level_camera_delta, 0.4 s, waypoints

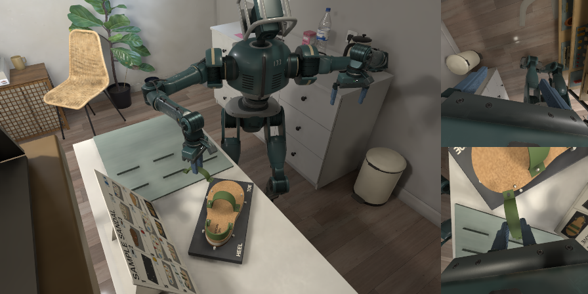R -102 740 783, 0 100 0, -46 0 -89, 25. L 523 624 1058, 0 100 0, -100 0 -5, 110. Base. Camera 876, -1 63 77, 100 2 0

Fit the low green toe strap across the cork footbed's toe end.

R578506460499472500499 L500500500 B500500500
